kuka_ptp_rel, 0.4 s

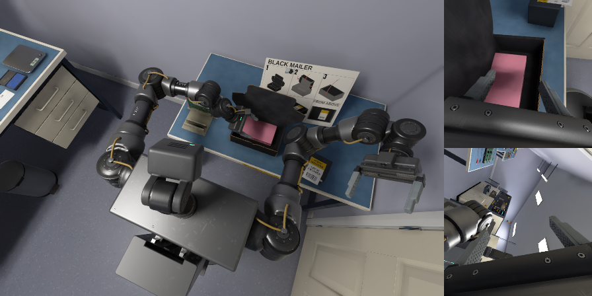R joints 70 -2 36 110 40 93 122, 242 -429 508, -97 22 5, -11 -66 75, 110. L joints 80 20 -85 111 -50 -18 -104, 492 -65 140, 19 -67 -72, -97 -2 -24, 80. Torso joints 767. Base. Camera 51 -117 1023, 31 15 -94, 39 -92 -2

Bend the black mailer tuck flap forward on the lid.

R: PTP_REL {A1 -18.14, A2 25.86, A3 -29.12, A4 -4.64, A5 3.52, A6 0.30, A7 -15.94}
R: GRIP(95.0)
L: PTP_REL {A1 -0.03, A2 0.10, A3 0.01, A4 0.05, A5 0.04, A6 0.03, A7 -0.06}
